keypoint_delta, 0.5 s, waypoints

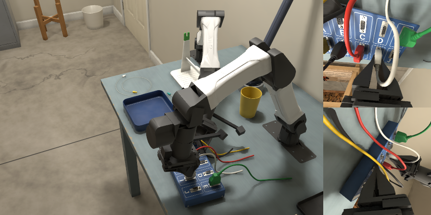R 114 723 660, -41 43 -81, 25 -80 -55, 0. L 63 702 563, -13 99 -5, 31 -1 -95, 14. Camera 767, -1 63 77, 100 2 0

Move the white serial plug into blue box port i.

R500500500 L502503501494501508500500489
